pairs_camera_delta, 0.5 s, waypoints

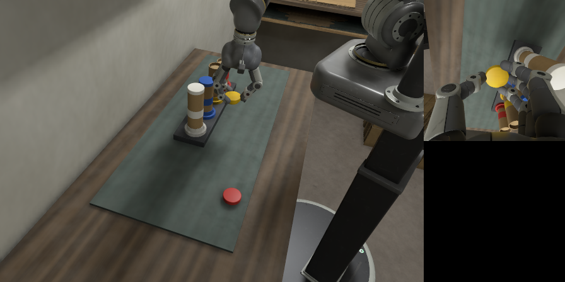R 72 -146 970, -9 74 67, -99 -16 4, 43, tips 0 -28 174, 30 20 176, 0 39 179, -30 19 175. Base. Camera 720, 5 -74 -67

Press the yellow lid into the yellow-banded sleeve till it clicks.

position x=-31 y=-122 z=+77 rotation rx=+0.6 ry=-0.8 rz=+0.1 grip=-14 thumb thumb_x=+0 thumb_y=+24 thumb_z=-9 index index_x=+0 index_y=-6 index_z=-2 middle middle_x=+0 middle_y=-32 middle_z=-9 ring ring_x=+0 ring_y=-4 ring_z=-1 | base forward=+0 left=+0 turn_left=+0.0
